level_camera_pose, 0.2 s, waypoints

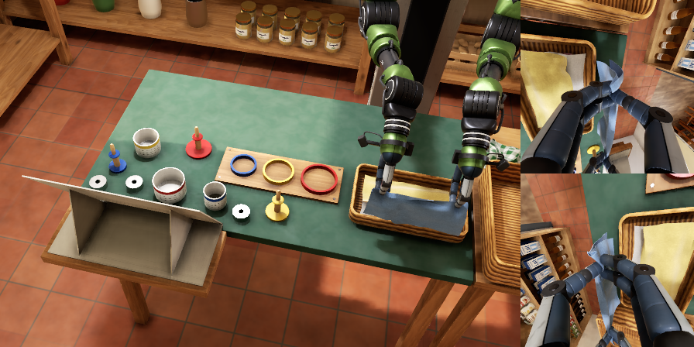R 321 1020 822, -7 95 -31, 21 32 92, 0, tips 0 -15 143, 12 -1 144, -12 -3 144. L 498 1020 781, -7 95 -31, -21 -32 -92, 0, tips 0 13 141, 12 3 144, -12 5 143. Base. Camera 1187, 1 76 65, 100 -1 0
R580755455493595469521532592000t500500500i500500500m500500500 L624755445493595469479468408000t500500500i500500500m500500500 B500500500

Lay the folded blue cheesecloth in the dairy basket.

R579759450492594466521535591000t500526485i500480487m500479486 L623759439492594466479465409000t500478488i500520487m500518489
